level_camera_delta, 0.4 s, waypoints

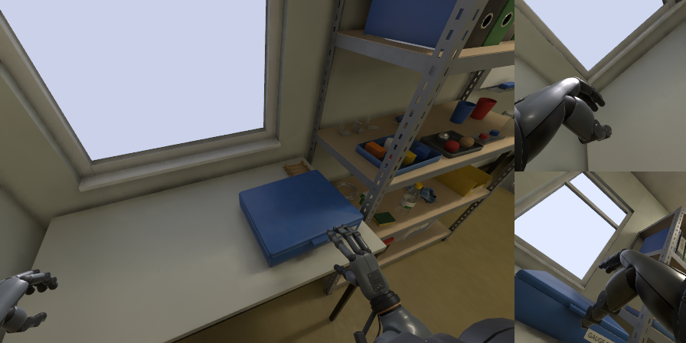R 216 553 321, -33 46 82, -18 -89 43, 96, tips 17 -11 123, 29 103 125, 6 105 125, -18 105 121. L -450 505 178, -8 95 29, 26 30 -92, 40, tips 16 -19 123, 26 -75 125, 6 -75 125, -15 -75 121. Base. Head -22 40. Camera 1500, 0 64 77, 100 0 0

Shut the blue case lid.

done
